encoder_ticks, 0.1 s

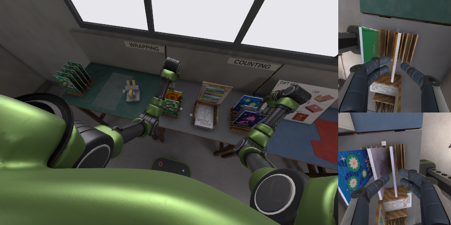R joints 29 29 89 15 -88 155, 597 -478 1032, -12 0 -99, -99 0 12, 21, tips 0 -20 146, 12 18 147, -12 19 147. L joints -10 27 92 -7 -87 -169, 642 132 1037, -12 0 -99, 99 5 -12, 25, tips 0 22 145, 12 -20 146, -12 -20 147. Torso joints 707. Base. Camera 98 15 1693, 45 12 -88, 25 -97 0
2373,2378,3056,2220,1047,3810,21,0,-20,146,12,18,147,-12,19,147,1934,2359,3098,1967,1058,124,25,0,22,145,12,-20,146,-12,-20,147,707,0,0,2048

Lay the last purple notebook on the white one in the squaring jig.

2373,2363,3031,2224,1081,3802,12,0,-14,146,12,12,147,-12,14,147,1934,2359,3098,1967,1058,124,25,0,21,145,12,-21,146,-12,-21,146,706,0,0,2048
